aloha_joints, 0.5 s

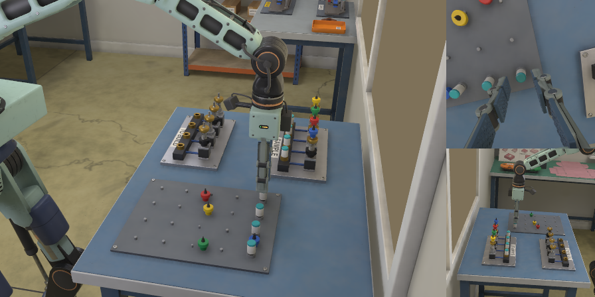R joints -18 61 -10 60 10 60 0, 665 140 59, 0 -1 -100, -12 99 -1, 37. Torso joints 397. Base. Camera 863 -750 673, -27 82 -51, 95 31 0
[-0.308, 1.061, -0.180, 1.049, 0.175, 1.042, 0.007, 0.27, 0.397, 0.000, 0.000, 0.000]

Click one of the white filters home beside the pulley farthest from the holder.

[-0.303, 1.067, -0.175, 1.052, 0.178, 1.028, 0.000, 0.19, 0.397, 0.000, 0.000, 0.000]
